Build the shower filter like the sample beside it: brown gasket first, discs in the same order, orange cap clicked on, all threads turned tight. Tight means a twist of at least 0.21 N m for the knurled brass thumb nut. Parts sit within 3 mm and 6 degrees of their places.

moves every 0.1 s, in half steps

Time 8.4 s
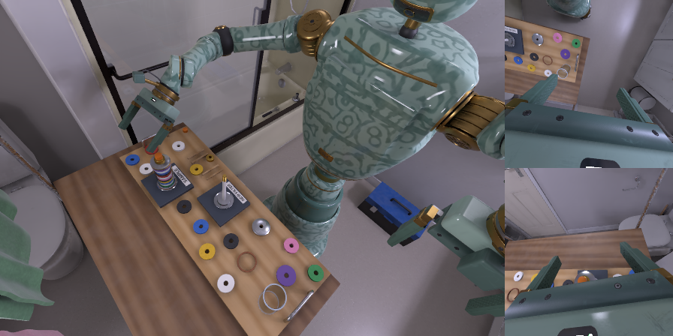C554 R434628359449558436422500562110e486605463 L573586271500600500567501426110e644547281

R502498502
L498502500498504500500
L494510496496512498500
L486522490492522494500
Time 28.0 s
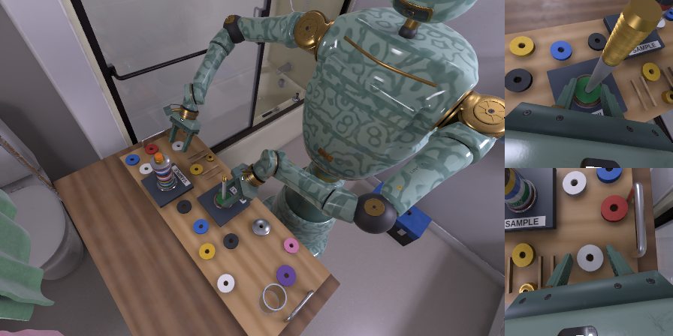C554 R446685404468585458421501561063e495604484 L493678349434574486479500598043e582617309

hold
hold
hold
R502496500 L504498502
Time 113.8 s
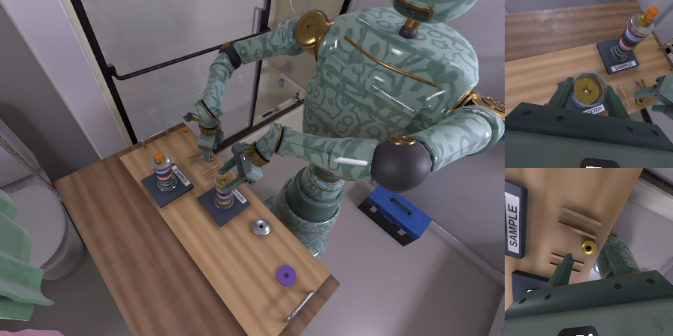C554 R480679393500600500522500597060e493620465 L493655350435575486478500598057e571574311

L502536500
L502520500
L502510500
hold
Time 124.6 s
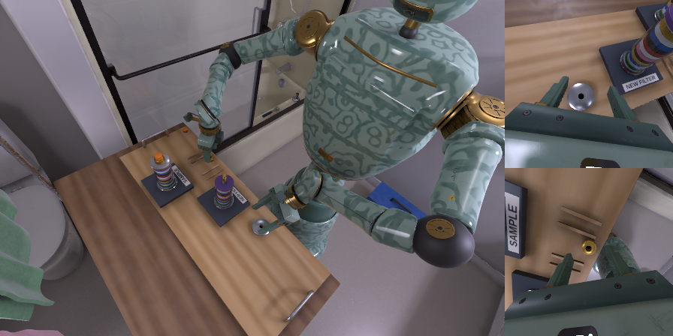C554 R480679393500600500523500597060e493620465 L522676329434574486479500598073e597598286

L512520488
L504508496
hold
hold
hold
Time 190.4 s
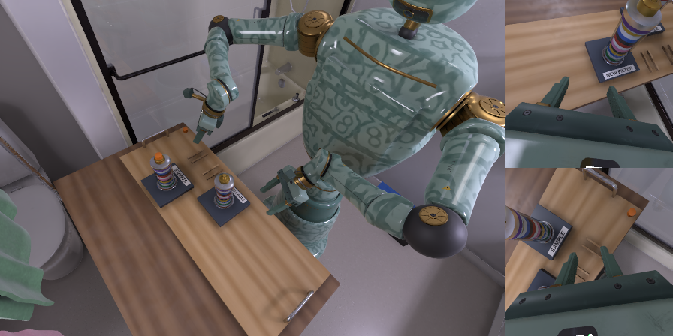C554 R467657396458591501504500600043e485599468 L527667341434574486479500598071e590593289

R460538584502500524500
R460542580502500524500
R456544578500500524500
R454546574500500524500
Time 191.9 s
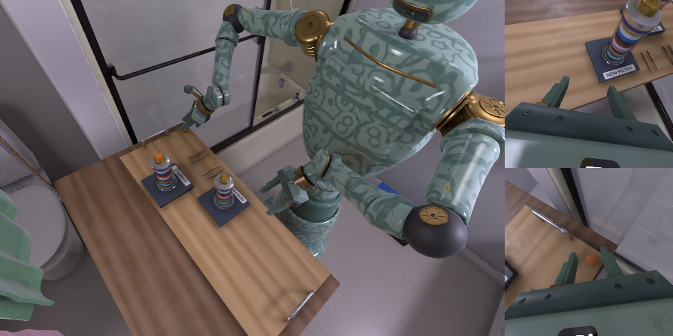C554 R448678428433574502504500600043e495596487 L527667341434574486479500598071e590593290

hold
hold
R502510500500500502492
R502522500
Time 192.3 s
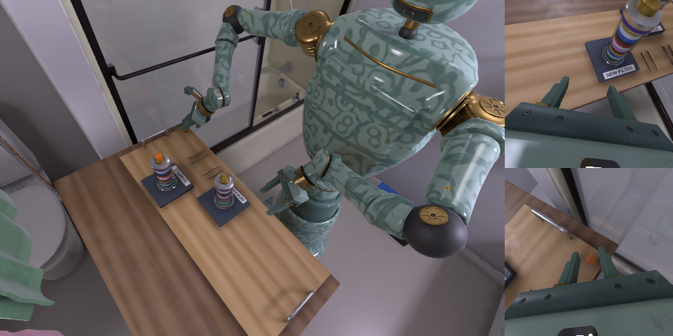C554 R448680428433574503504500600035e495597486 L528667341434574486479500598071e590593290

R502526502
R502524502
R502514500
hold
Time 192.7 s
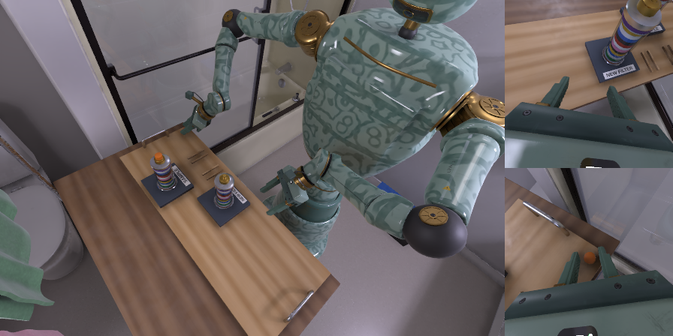C554 R448684428433574502504500600035e494600485 L527667341434574486479500598071e590593289

hold
hold
R500498502500500500475
hold
hold
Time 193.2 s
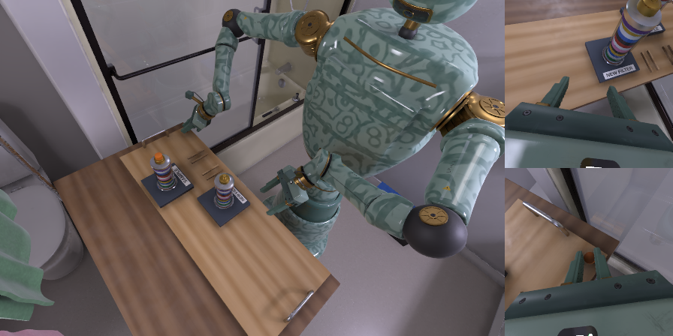C554 R448684428433574502504500600020e494599485 L527667341434574486479500598071e590593289

hold
R502494498500498500500
R500482494500494500500
R502462488500486500500
R508440478500476500500
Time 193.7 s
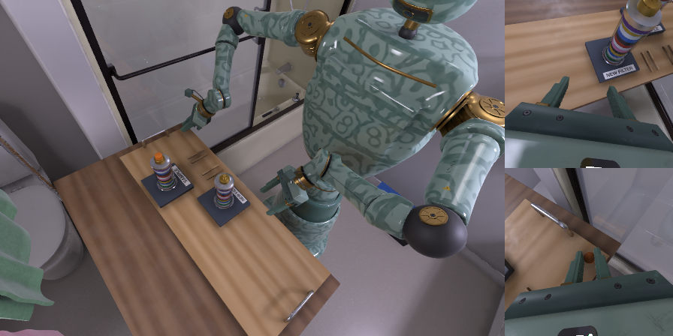C554 R448681427433574500500500600020e495597487 L527667341434574486479500598071e590593289

R514426464500470500500
R522422450500466500500
R526426440500464500500
R532430432500462500500
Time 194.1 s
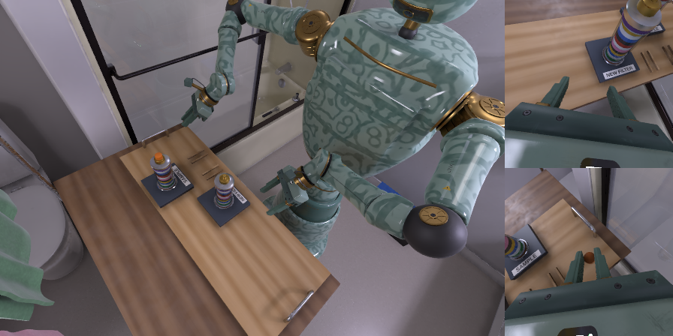C554 R452663417435574483474500596020e497590491 L527667341434574486479500598071e590593290

R536438424500462500500
R540444418500462500500
R542450414500464500500
R546456410498464500500
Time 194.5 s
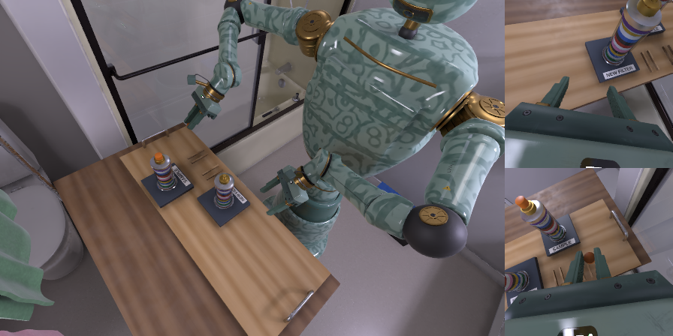C554 R461651399443574465448499585020e495590488 L527667341434574486479500598071e590593290

R550464408498462500500
R552470408500462500500e470514452
R556472406500464498500
R558476406500464498500
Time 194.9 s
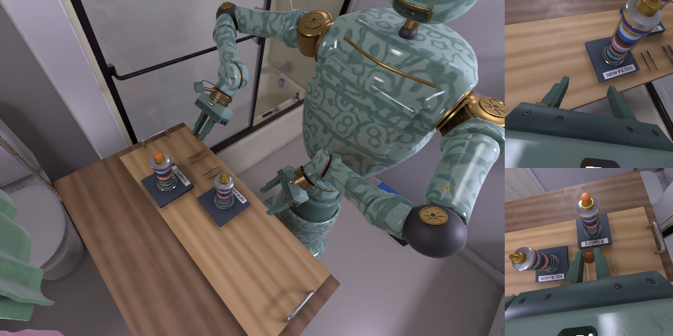C554 R472643379455574451426500567020e488594478 L527667341434574486479500598071e590593290

R562480408500462500500
R566482412498462500500
R570486420498464500500
R570486432498468500500
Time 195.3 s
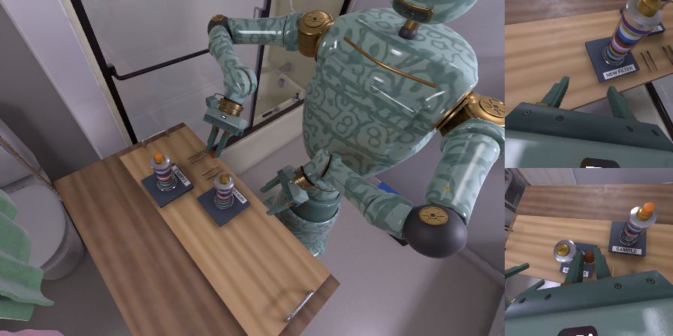C554 R485640361469574441411500546020e483598462 L527667341434574486479500598071e590593290

R558488452500474500500
R540492472500482500500
R524496488500490498500
R510498498
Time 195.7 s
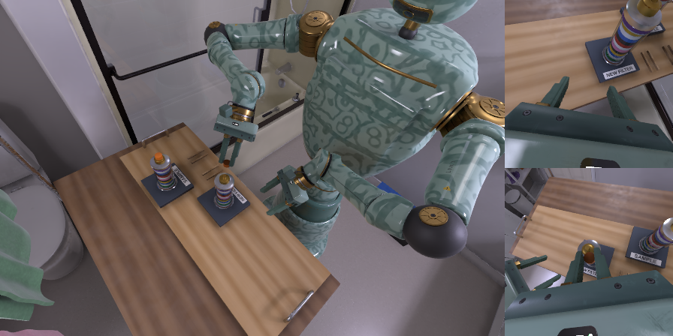C554 R496638352480574436405500530020e482600455 L527667341434574486479500598071e590593289

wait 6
R500500502
hold
hold
hold
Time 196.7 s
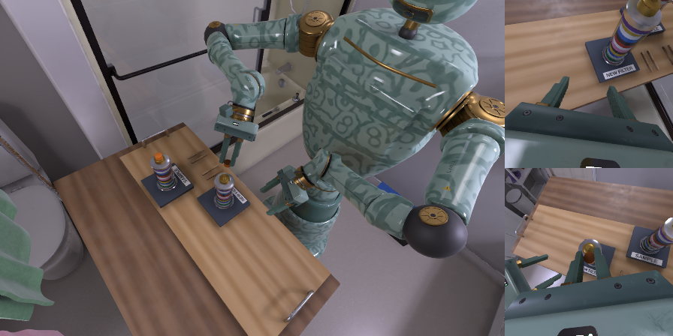C554 R496638352480574436405500530020e482599455 L527667341434574486479500598071e590593289

R500502490
R496506480
R494510472
R494510472
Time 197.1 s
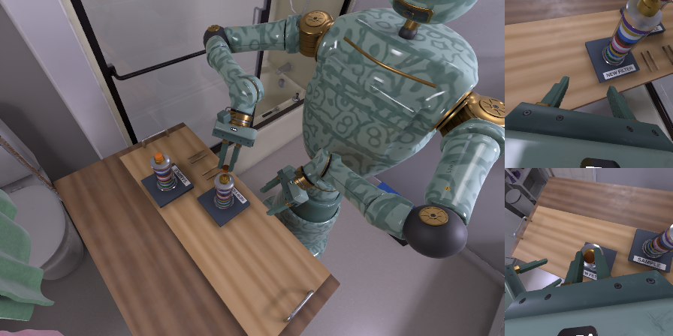C554 R496640347480575436405500530020e481601452 L527667341434574486479500598071e590593289

R498512478
R498516488
R498518496
R500516500
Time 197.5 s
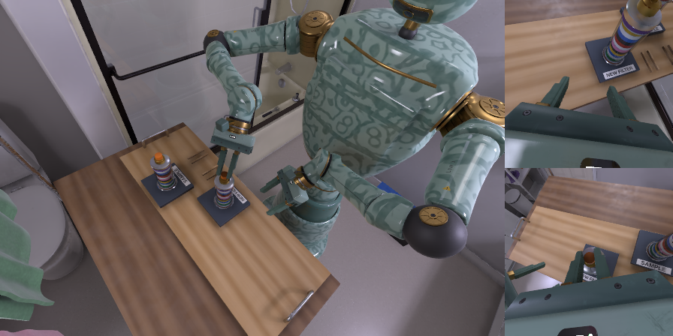C554 R495644345480574436405500530020e482603449 L527667341434574486479500598071e590593290

R502516500
R502516500
R500522500
R500528500
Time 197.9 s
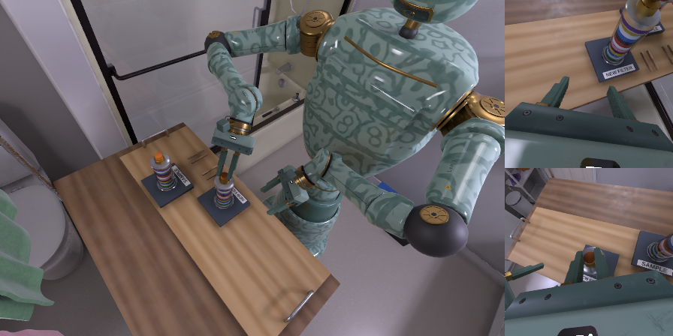C554 R495644345479573435405500530021e482604449 L528667342434574486479500598071e590593290

hold
R500524500504500498500
hold
hold
R500516500
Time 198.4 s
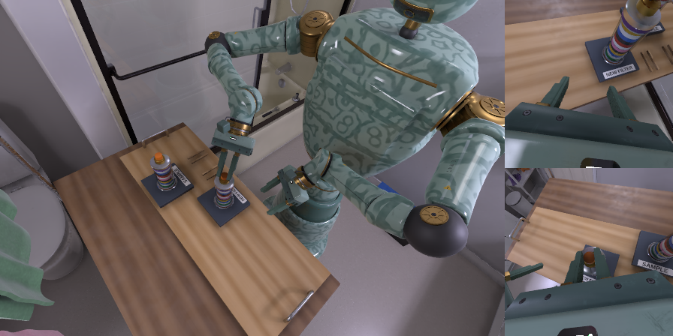C554 R495645345479573435405499530020e482605449 L528667342434574486479500598071e590593290

R500512500
R500506500
R500502500
hold
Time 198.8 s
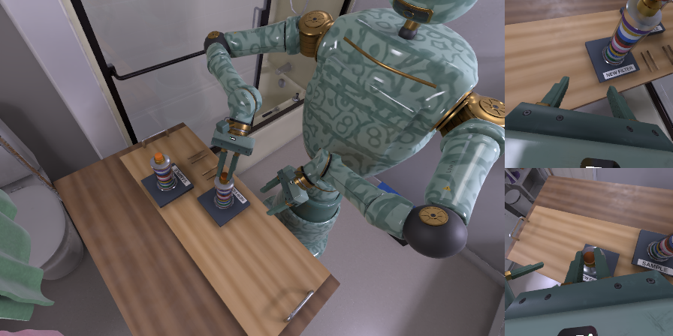C554 R495645345480574436405500530020e482604449 L528667341434574486479500598071e590593289

hold
R502500500500500500510
hold
hold
hold
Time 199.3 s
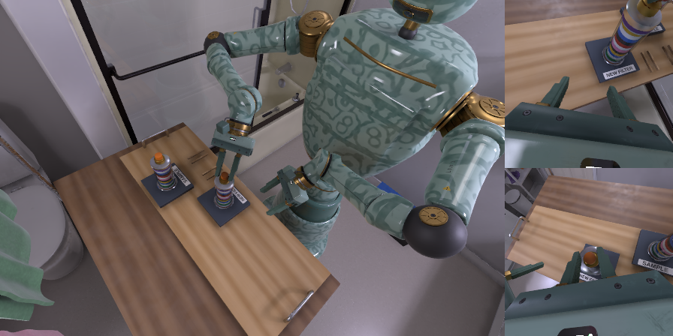C554 R495645345480574436405500530030e482604449 L527667341434574486479500598071e590593289

hold
R500498500
R500494500
R500486500
R500480502
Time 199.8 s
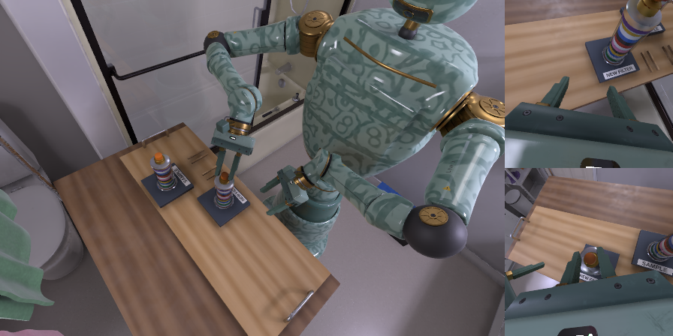C554 R495644345480574436405500530030e482604449 L527667341434574486479500598071e590593289

R500478502
R502484500
hold
hold
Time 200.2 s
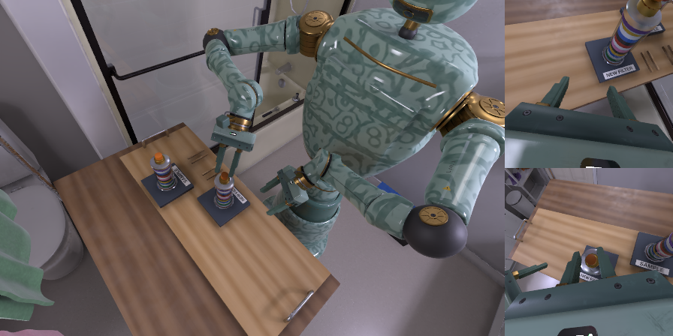C554 R495640345480574436405500530030e481602449 L527667341434574486479500598071e590593289

hold
R500500502500500500470
hold
hold
hold
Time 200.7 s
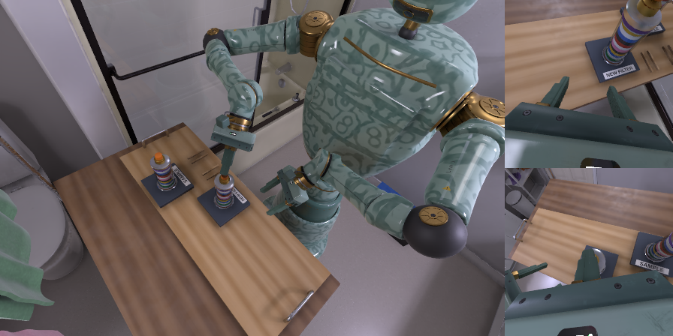C554 R495640345480574436405500530000e481602449 L527667341434574486479500598071e590593289

R502502500
R502506500
R500512500
R500514500
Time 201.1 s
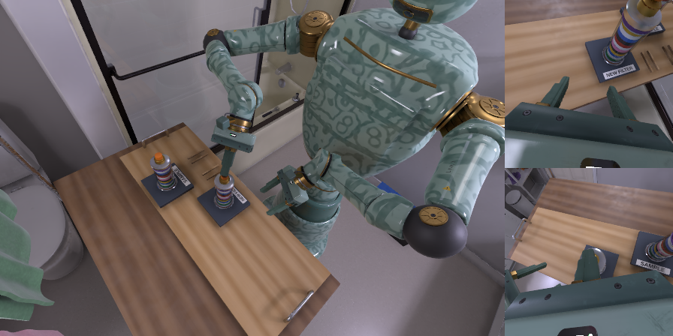C554 R495642345480574436405500530000e481603449 L528667341434574486479500598071e590593289

R500518500
R500524500
R500530502504500498500
R500534502
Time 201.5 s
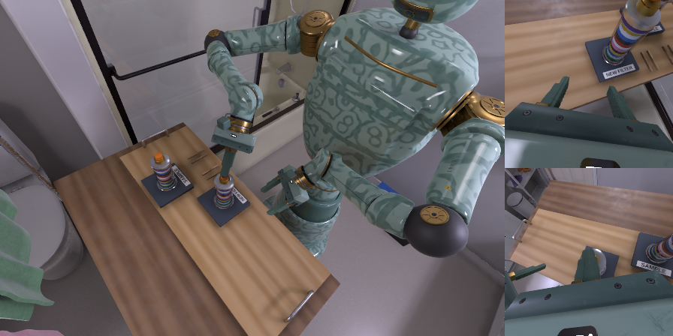C554 R495642345479572434405499530000e482603449 L528667341434574486479500598071e590593290

R500536502
hold
hold
R500524502
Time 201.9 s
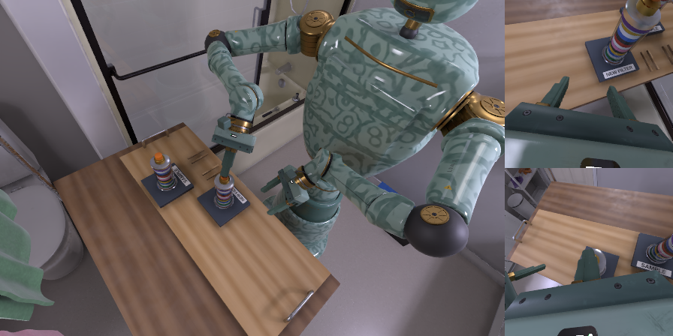C554 R495642345479572434405499530000e482604450 L528667342434574486479500598071e590593290

R500514502
R500502502
R500492502
R500490502
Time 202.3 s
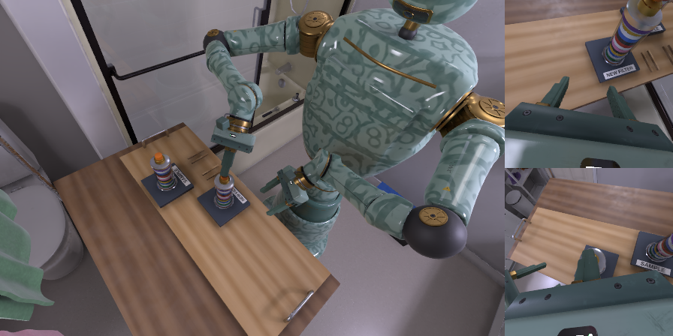C554 R495642345480574436405500530000e481603449 L527667341435574486479500598071e590593289

R502492500
hold
hold
R500500500500500500533
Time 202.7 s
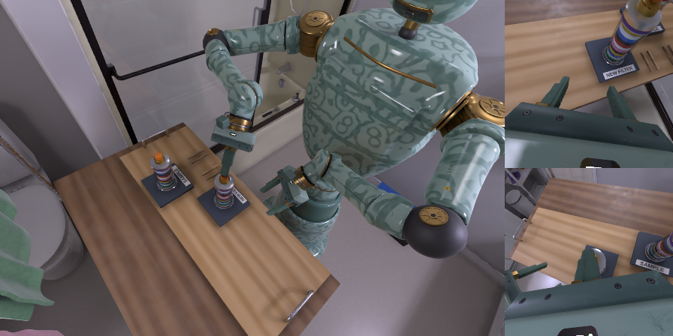C554 R495641345480574436405500530000e481602448 L527667341434574486479500598071e590593289

hold
R500498500
hold
hold
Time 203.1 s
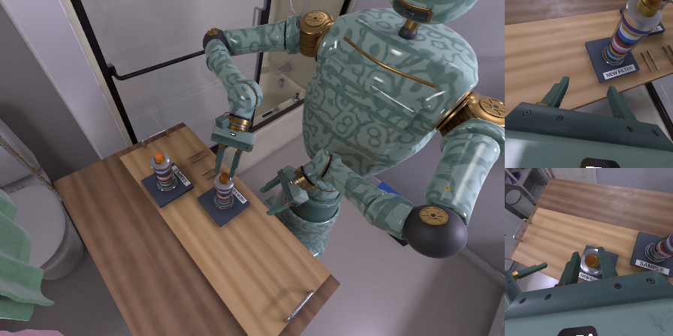C554 R495641345480574436405500530033e481602448 L527667341434574486479500598071e590593289

hold
hold
R502508502
R502516502
R500518500
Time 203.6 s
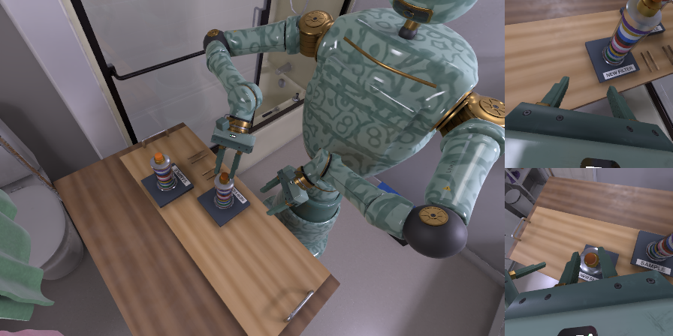C554 R495643345480574436405500530033e481603449 L527667341434574486479500598071e590593289

R500516500
R502510500
hold
hold
R500500500500500500477
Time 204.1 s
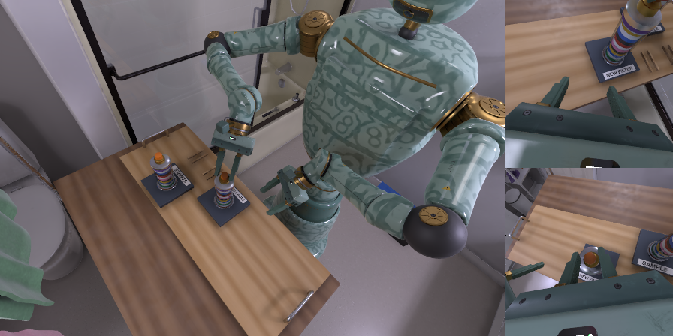C554 R495645345480574436405500530033e482604449 L527667341434574486479500598071e590593289

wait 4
R502498500
R502496500
hold
hold
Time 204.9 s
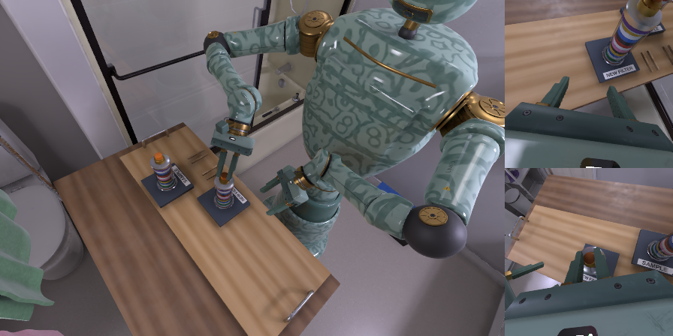C554 R495645345480574436405500530020e482604449 L527667341434574486479500598071e590593289

R502494500500500500540
hold
hold
R500500502
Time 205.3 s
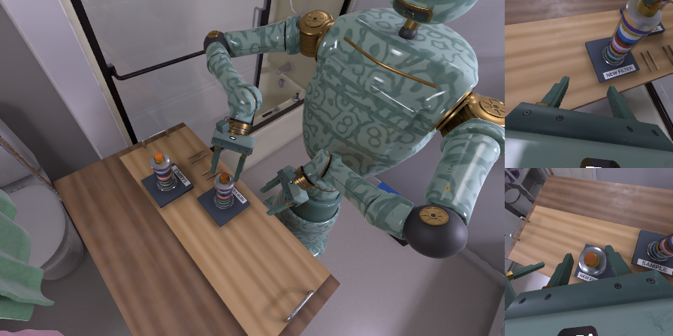C554 R495644345480574436405500530060e482604448 L528667341434574486479500598071e590593289

hold
hold
R502498506
R504500518
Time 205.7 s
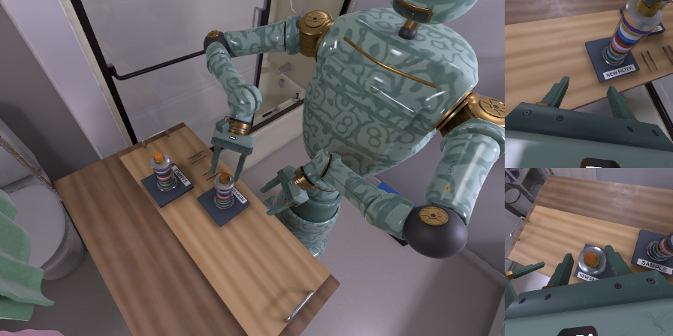C554 R495644345480574436405500530060e482603449 L528667341434574486479500598071e590593289

R506506536
R506512558
R500524574
R492540582
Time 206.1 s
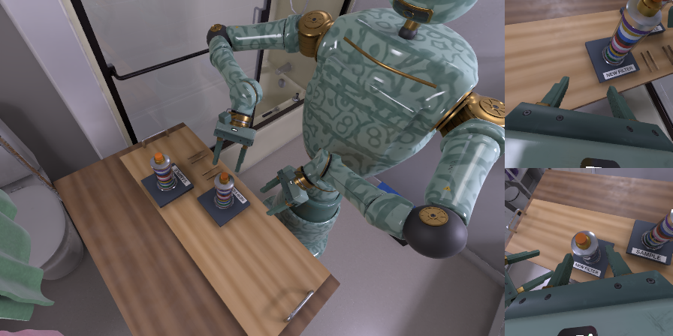C554 R496646355480574436405500530060e484602461 L527667341434574486479500598071e590593289

R486552582
R484558578
R484558572
R486554564500500502500
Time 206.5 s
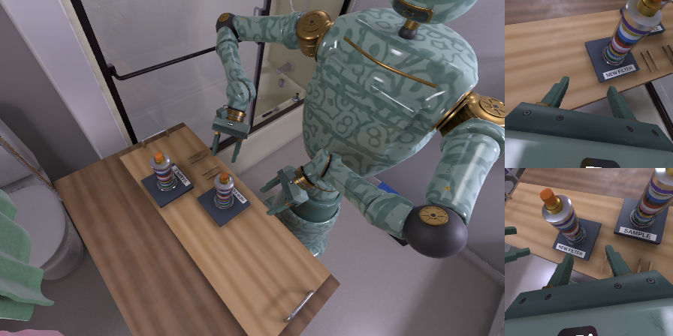C554 R492659374480574436405500530060e490600478 L527667341434574486479500598071e590593289

R490544550
R496530532
R498516516
hold
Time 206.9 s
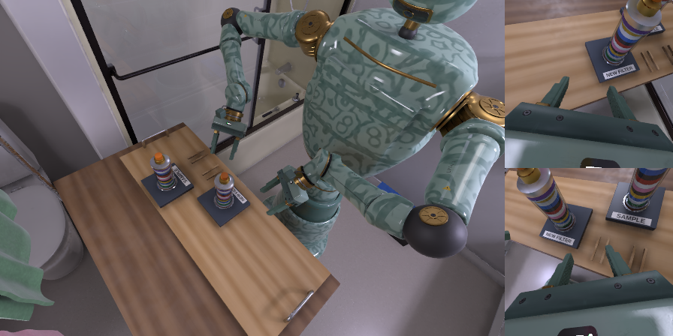C554 R490667382479574436405500530060e493598484 L527667341434574486479500598071e590593289

R500500502
hold
hold
hold
